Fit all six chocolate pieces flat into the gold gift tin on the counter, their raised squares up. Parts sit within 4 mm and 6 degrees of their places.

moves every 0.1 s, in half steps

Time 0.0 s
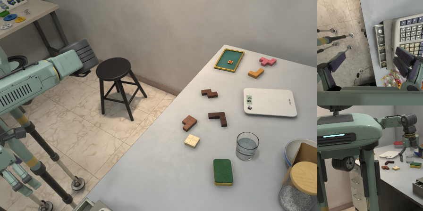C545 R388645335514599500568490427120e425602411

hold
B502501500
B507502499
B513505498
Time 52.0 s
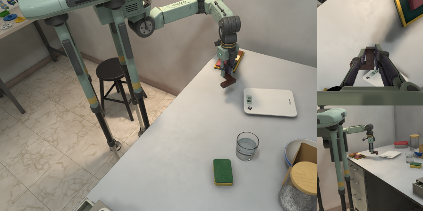C545 R560692490500600499591501541024e542643578

R564506625500580500500e451510590
R564512627500582500500
R562522625502580498500
R560534618502576498500
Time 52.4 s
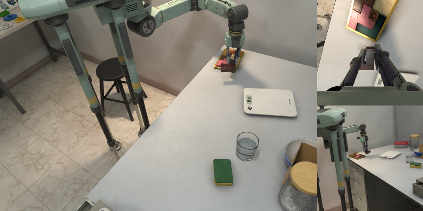C545 R573694515499600499599501487024e532646595

R550540598502564500500
R536536571500548500500e472512530
R519524541500528498500
R509512515500512498500
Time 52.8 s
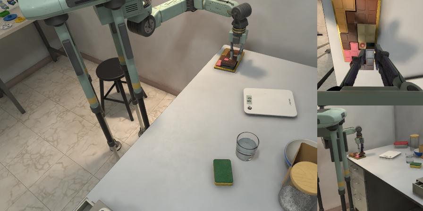C545 R581701531499600499589500454024e525649602

R504504504
hold
hold
hold
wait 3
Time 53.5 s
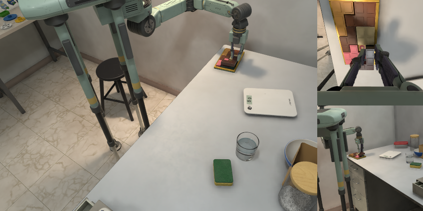C545 R581702532500600499588500452024e525650602

R498506500500502500500
R498510500500504500500
R500516500
R500516500
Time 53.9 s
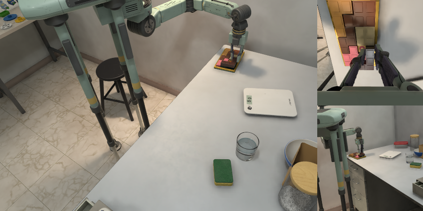C545 R581704532500600500587500451024e525651602

R500518500
R500516500
R500514500
R500512500
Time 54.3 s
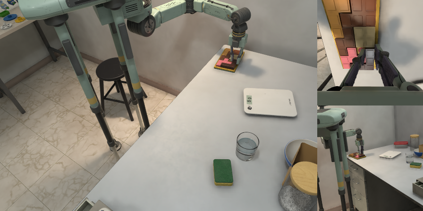C545 R581707532500600500587500451024e525653602

R500510500
R500506500
hold
R500500500
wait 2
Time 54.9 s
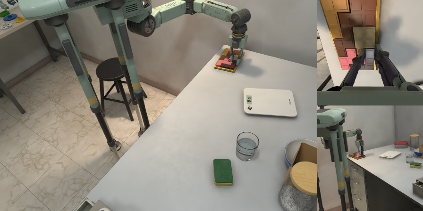C545 R581708532500600500587500451024e525654602

R500500500500500500510
R500500500500500500506
hold
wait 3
R500496500
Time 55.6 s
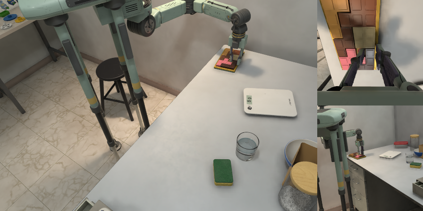C545 R581708532500600500587500451030e525654602

R500488500
R500466500
R498446500500500496540
R496424500499500486500e489462515
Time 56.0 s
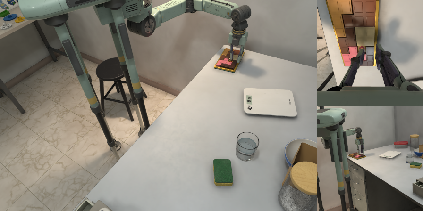C545 R581702532501600499587499451031e525651602

R490416501500498474500e476456524
R482422501499498458500e455464544
R478436502496500444500
R474466504495500436500
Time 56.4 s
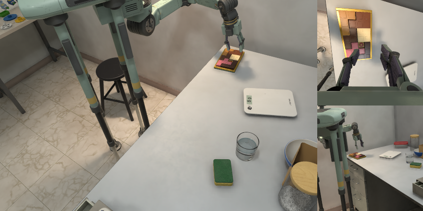C545 R578687532528596498584475452062e517644610

R476480502495500434500
R478492500496500444500
R484496499497500460500
R492498501498500478500
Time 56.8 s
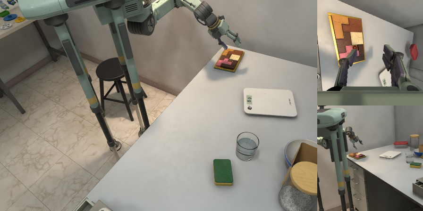C545 R574684532563578496568443453070e504649618

hold
hold
R500502500500500500500
hold
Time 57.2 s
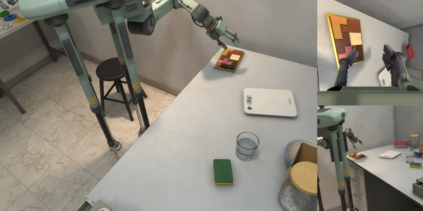C545 R573684532566575496565441453070e503650619

hold
hold
hold
hold
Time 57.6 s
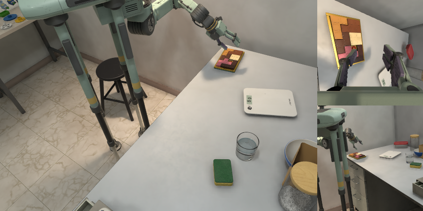C545 R573684532566575496565440453070e502651619

hold
hold
hold
hold
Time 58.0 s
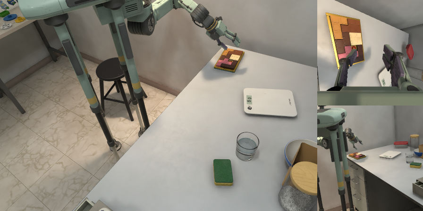C545 R573684532566575496565440453070e502651619

done
